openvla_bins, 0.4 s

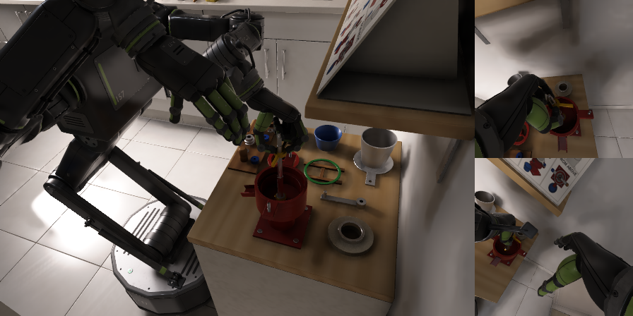R -46 -55 499, 10 73 68, 92 18 -33, 96, tips 15 -12 123, 21 106 124, 4 106 125, -13 107 122, -28 104 102. L 90 -8 664, 6 93 35, -100 4 4, 10, tips 18 -28 107, 18 -62 108, 6 -44 68, -10 -42 60, -21 -41 55. Base. Camera 686, -10 -73 -68

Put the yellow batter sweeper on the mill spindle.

128 128 128 128 128 128 255 128 128 128 128 128 128 128 128 128 128 128 128 128 128 128 133 159 157 126 120 120 17 128 128 128 128 128 128 128 128 128 128 128 128 128 128 128 128 128 128
